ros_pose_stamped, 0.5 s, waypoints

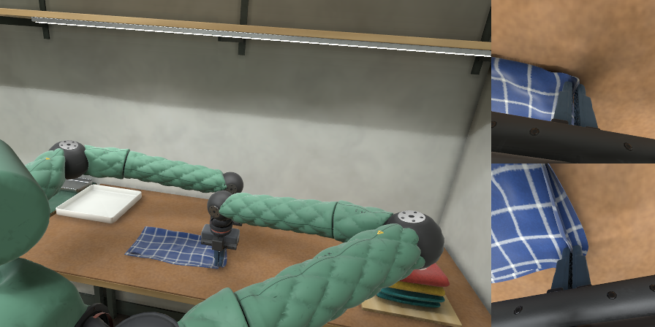R 608 -265 17, 7 1 -100, -5 -100 -2, 2. L 732 -266 17, -6 2 -100, -5 -100 -2, 6. Base. Camera -257 -395 680, 93 7 -35, 11 -99 7
right_pose: {position: {x: 0.6077, y: -0.2655, z: 0.0173}, orientation: {x: -0.999, y: 0.025, z: -0.034, w: 0.008}}
right_gripper: {position: 0.0019}
left_pose: {position: {x: 0.7322, y: -0.2660, z: 0.0172}, orientation: {x: -0.999, y: 0.025, z: 0.032, w: 0.009}}
left_gripper: {position: 0.0055}
base: {forward: 0.0000, left: 0.0000, turn_left: 0.000}

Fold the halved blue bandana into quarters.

right_pose: {position: {x: 0.6073, y: -0.2596, z: 0.0436}, orientation: {x: -0.999, y: 0.025, z: -0.034, w: 0.008}}
right_gripper: {position: 0.0006}
left_pose: {position: {x: 0.7323, y: -0.2598, z: 0.0428}, orientation: {x: -0.999, y: 0.025, z: 0.033, w: 0.009}}
left_gripper: {position: 0.0000}
base: {forward: 0.0000, left: -0.0001, turn_left: 0.000}
